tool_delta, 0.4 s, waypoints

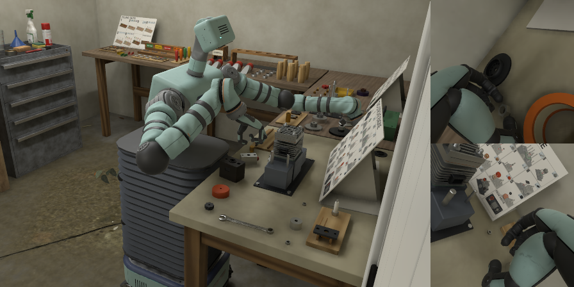R 129 502 1119, 0 100 0, 100 0 -4, 13, tips 14 21 91, 15 57 92, 5 37 63. L 675 696 1544, 0 100 0, -82 0 57, 13, tips 14 -21 91, 15 -57 91, 5 -37 62. Base. Camera 694, 1 41 91, 100 -3 0

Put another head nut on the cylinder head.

R500500500500500500501t500500500i500500500m500500500 L500500501500500499493t500495500i501506500m500500500 B500500500
